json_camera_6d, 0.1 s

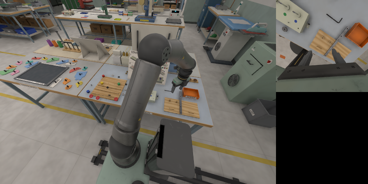R 297 -18 727, 0 64 76, 91 -31 26, 68. Base. Camera 737, 0 -64 -77
{"arm": {"position": [0.297, -0.018, 0.727], "rotation": [-0.409, -0.697, 0.588, 0.912, -0.314, 0.263], "gripper": 0.068}, "base": [0.000, 0.000, 0.000]}

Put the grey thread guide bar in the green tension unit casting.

{"arm": {"position": [0.324, -0.001, 0.753], "rotation": [-0.270, -0.741, 0.615, 0.963, -0.209, 0.171], "gripper": 0.061}, "base": [0.000, 0.000, 0.000]}
